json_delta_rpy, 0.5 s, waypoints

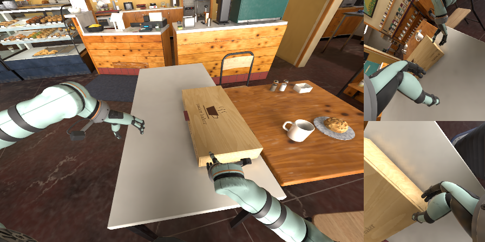R 457 23 851, 86 41 -29, -28 -10 -96, 42, tips 12 12 105, 18 67 106, 4 66 106. L 401 310 989, 9 8 -99, -59 81 1, 63, tips 13 -2 105, 18 -77 105, 3 -77 105. Base. Head 17 36. Camera 156 28 1347, 68 24 -69, 29 -95 -4

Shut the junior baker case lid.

{"right": {"position": {"x": -28.3, "y": -18.2, "z": 17.5}, "grip": 0.87, "thumb": {"thumb_x": 0.0, "thumb_y": -14.2, "thumb_z": 0.0}, "index": {"index_x": 0.0, "index_y": 13.4, "index_z": 0.0}, "middle": {"middle_x": 0.0, "middle_y": 14.9, "middle_z": -0.3}}, "left": {"position": {"x": 0.0, "y": 0.2, "z": -0.1}, "rotation": {"roll": 0.1, "pitch": 0.0, "yaw": 0.0}, "grip": 0.87, "thumb": {"thumb_x": 0.1, "thumb_y": 4.1, "thumb_z": -0.2}, "index": {"index_x": -0.1, "index_y": -3.3, "index_z": -0.2}, "middle": {"middle_x": 0.0, "middle_y": -3.3, "middle_z": -0.2}}}
